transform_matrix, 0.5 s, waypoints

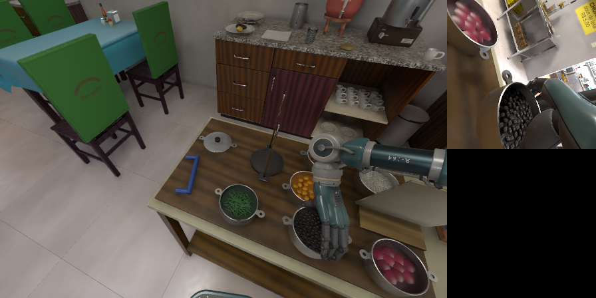R 320 -216 92, -24 27 -93, -90 -42 11, 96, tips 18 -20 119, 21 115 118, 4 113 121, -13 109 120, -28 107 100. Base. Head 7 49. Camera 131 5 603, 65 8 -75, 12 -99 0
matrix: 0.359 -0.902 -0.242 0.320 -0.868 -0.417 0.269 -0.216 -0.343 0.114 -0.932 0.092; gripper: 0.096; thumb: 0.018 -0.020 0.119; index: 0.021 0.115 0.118; middle: 0.004 0.113 0.121; ring: -0.013 0.109 0.120; little: -0.028 0.107 0.100
base: 0.000 0.000 0.000
head: 0.119 0.849

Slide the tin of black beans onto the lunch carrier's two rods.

matrix: 0.651 -0.688 -0.322 0.359 -0.680 -0.717 0.158 -0.199 -0.339 0.116 -0.934 0.187; thumb: 0.012 0.003 0.125; index: 0.021 0.089 0.125; middle: 0.004 0.099 0.124; ring: -0.012 0.105 0.122
